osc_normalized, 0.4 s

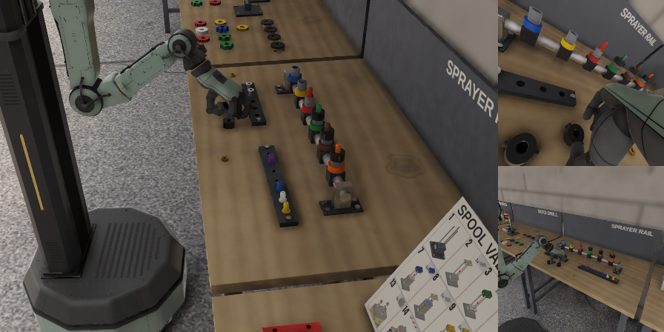R 473 -48 830, 0 0 -100, 92 -38 0, 28, tips 22 24 129, 22 89 130, 8 52 89, -13 48 80. Base. Camera 502 -1509 1685, 2 82 -58, 100 -3 -1

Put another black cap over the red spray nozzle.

[0.000, 0.000, -0.110, 0.000, 0.000, 0.000, 0.60, 0.001, 0.032, 0.000, 0.000, -0.025, 0.000, 0.000, 0.000, 0.000, 0.000, 0.000, 0.000, 0.000, 0.000, 0.000]
